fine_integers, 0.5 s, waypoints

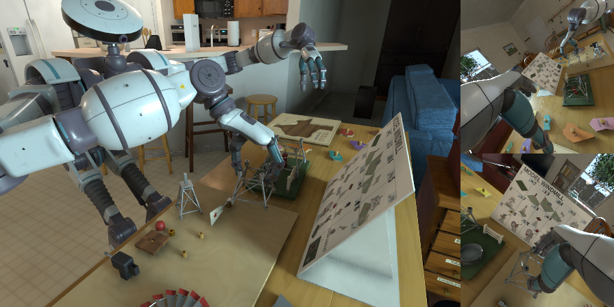R 789 -35 150, 1 0 -100, 96 28 1, 58, tips 21 18 153, 34 96 155, 9 96 154. L 686 527 256, 20 -21 -96, -68 67 -29, 119, tips 21 14 152, 30 -130 154, 6 -130 154. Camera 1108 -537 491, -56 71 -44, 79 61 -2
78901,-3457,14971,18783,25068,92,5763,2144,1782,15331,3388,9585,15496,932,9585,15444,68568,52742,25646,-11606,27716,-4111,11900,2150,1361,15192,2991,-12960,15360,581,-13012,15448

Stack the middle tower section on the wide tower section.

76897,6331,21978,19115,24911,54,4279,2247,2971,15224,3320,9096,15419,914,8922,15283,68536,52780,25634,-11608,27713,-4118,11900,2150,1361,15192,2991,-12959,15360,582,-13011,15448
